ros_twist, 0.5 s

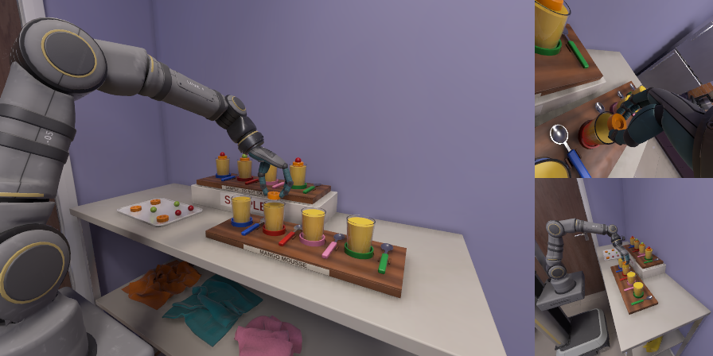R 507 -113 122, 0 0 -100, 26 -97 0, 26, tips 13 19 104, 20 58 105, 6 59 105. Base. Camera -1 -400 283, 84 50 -21, 52 -86 0

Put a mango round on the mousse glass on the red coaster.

twist: {linear: {x: 0.004, y: 0.002, z: -0.019}, angular: {x: 0.00, y: 0.00, z: -0.02}}
gripper: {position: 0.012}
thumb: {thumb_x: 0.000, thumb_y: 0.000, thumb_z: 0.000}
index: {index_x: 0.000, index_y: 0.000, index_z: 0.000}
middle: {middle_x: 0.000, middle_y: 0.000, middle_z: 0.000}
cmd_vel: {linear: {x: 0.000, y: 0.000}, angular: {z: 0.000}}
